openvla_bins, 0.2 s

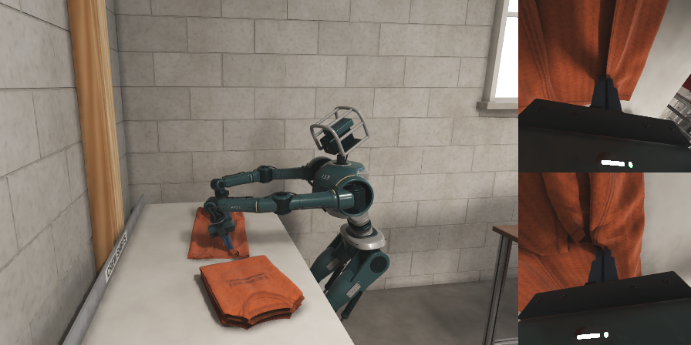R -156 257 1937, 26 94 23, 96 -27 -1, 2. L -130 330 1633, 35 91 23, 94 -35 -6, 3. Base. Camera 1527, 0 -97 -23

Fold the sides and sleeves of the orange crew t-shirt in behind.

128 128 128 128 128 128 0 129 128 128 129 129 127 12 128 128 128
